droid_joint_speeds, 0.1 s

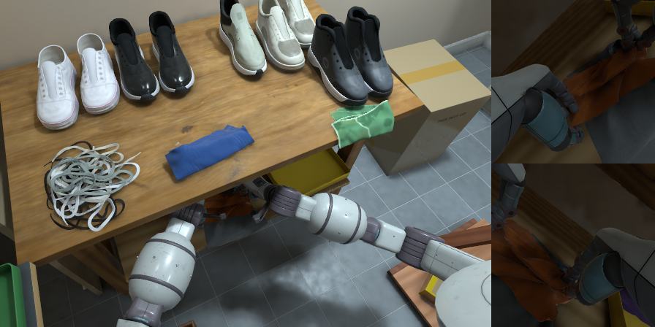R joints 78 15 -49 95 -2 -66 46, 880 61 401, 27 4 -96, 95 13 27, 0, tips 21 46 154, 33 62 155, 6 59 154. L joints 97 51 -65 95 52 -57 28, 855 260 402, -11 3 -99, -95 28 11, 29, tips 22 -34 153, 30 -83 155, 6 -82 154. Torso joints 89. Base. Camera 342 345 1495, 50 -25 -83, -43 -90 1

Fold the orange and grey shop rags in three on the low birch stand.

[0.00, 0.00, 0.00, 0.01, 0.00, -0.01, 0.00, 1.00, 0.000, 0.000, 0.000, 0.000, 0.000, 0.000, 0.000, 0.000, 0.000, 0.05, -0.01, -0.13, -0.05, -0.01, 0.09, 0.05, 0.76, 0.000, 0.000, 0.000, 0.000, 0.000, 0.000, 0.000, 0.000, 0.000, -0.002, 0.000, 0.000, 0.00]
